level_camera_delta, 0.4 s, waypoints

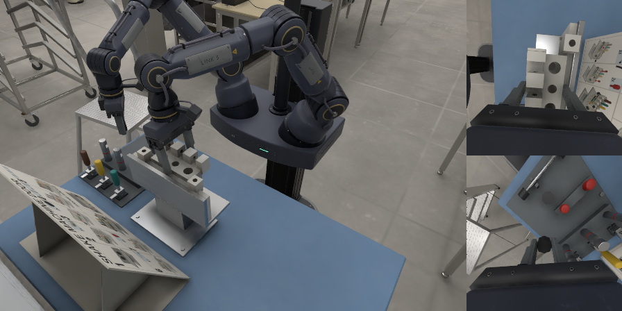R -358 613 842, 0 100 0, 23 0 -97, 29. L -131 526 588, 14 98 -10, -60 1 -80, 74. Base. Camera 710, 0 66 75, 100 0 0

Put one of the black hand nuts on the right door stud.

R500500500500500500472 L500501500500500500515 B500500500
